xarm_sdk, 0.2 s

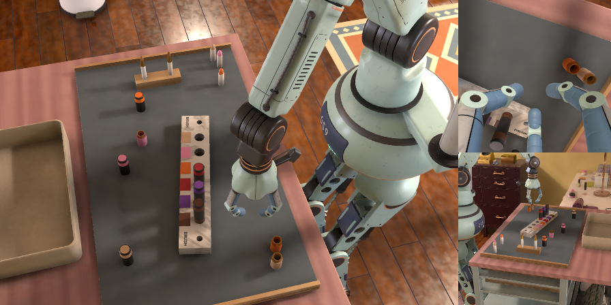R 373 214 107, -1 -1 -100, 26 96 -1, 34, tips 0 -25 147, 22 13 147, -21 12 147. Base. Camera 596 783 1073, -18 -58 -79, -96 27 2
arm.set_servo_cartesian([373.1, 214.3, 107.1, -179.5, -0.3, 164.7])
arm.set_gripper_position(202)
arm.move_thumb(0.0, -24.7, 146.6)
arm.move_index(21.6, 12.8, 146.9)
arm.move_middle(-21.4, 12.3, 146.6)
base.move(0.0, 0.0, 0.0)

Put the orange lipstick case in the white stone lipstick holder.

arm.set_servo_cartesian([348.4, 252.4, 88.1, -180.0, -0.3, 163.7])
arm.move_thumb(0.0, -25.0, 146.7)
arm.move_index(21.5, 12.9, 147.0)
arm.move_middle(-21.8, 12.4, 146.7)
